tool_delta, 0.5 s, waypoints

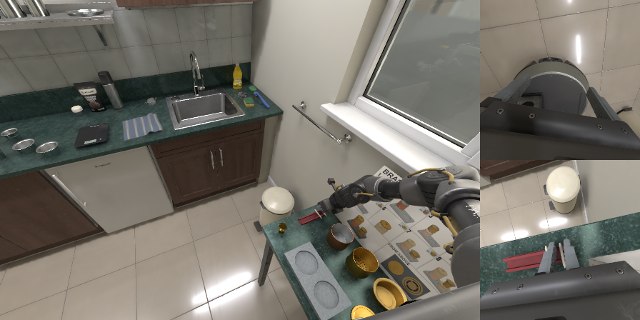R 383 795 510, -15 93 34, 92 0 38, 16. L -296 1099 -184, 0 99 11, 0 -11 99, 110. Base. Camera 1622, 0 69 72, 100 0 0

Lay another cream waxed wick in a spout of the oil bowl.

R500500501500500500484 L500500500 B500500500
